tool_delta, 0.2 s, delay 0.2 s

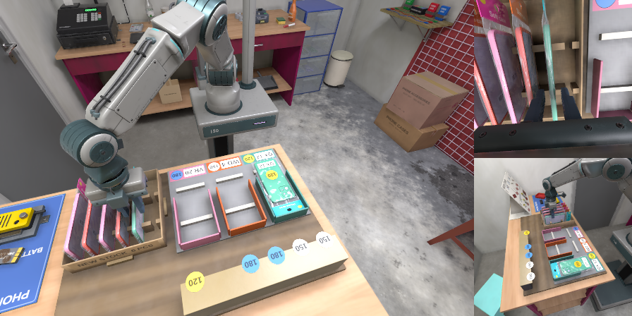R -261 493 293, 0 100 0, 96 0 29, 26. Base. Camera 595, -1 73 69, 100 1 0

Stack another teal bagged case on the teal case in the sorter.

R500499514500500500500 B500500500
